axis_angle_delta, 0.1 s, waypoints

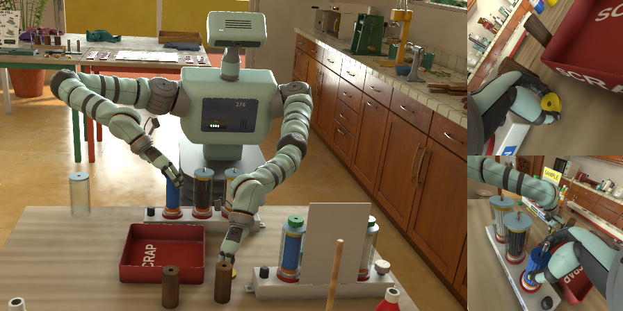R 462 -195 949, -21 42 -88, 88 48 1, 52, tips 13 7 105, 20 71 105, 6 71 105. L 699 -62 812, 0 0 -100, -91 41 0, 32, tips 12 -15 104, 21 -59 106, 5 -61 105. Base. Camera 1698 -222 1518, -92 14 -37, 13 99 7

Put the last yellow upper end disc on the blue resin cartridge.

right position: 0.0 -0.1 0.0; gripper: 5.2; thumb: 0.0 -0.1 0.0; index: 0.0 0.0 0.0; middle: 0.0 0.0 0.0
left position: -0.2 -0.2 0.4; rotation: 0.66 0.71 -0.24 0.2; gripper: 1.8; thumb: 0.2 -2.5 -0.6; index: -0.2 1.6 -0.5; middle: 0.0 1.2 -0.3
base: 0.1 0.0 0.0
